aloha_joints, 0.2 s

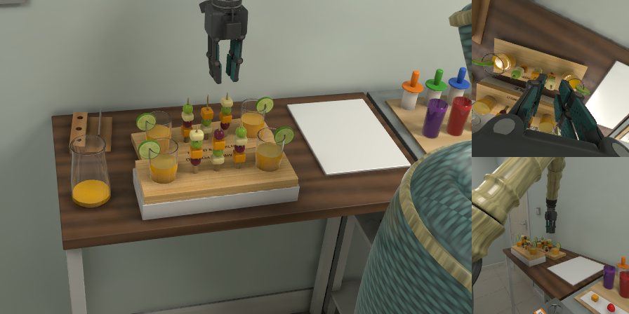R joints 140 13 33 90 -29 -66 52, 774 -67 184, -7 2 -100, -29 -96 0, 26. Torso joints 539. Base. Camera -300 770 955, 62 -51 -59, -60 -80 7
[2.450, 0.224, 0.576, 1.573, -0.515, -1.155, 0.902, 0.23, 0.539, 0.000, 0.000, 0.000]

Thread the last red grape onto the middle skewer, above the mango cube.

[2.534, 0.191, 0.558, 1.712, -0.561, -1.018, 0.993, 0.23, 0.539, 0.000, 0.000, 0.000]
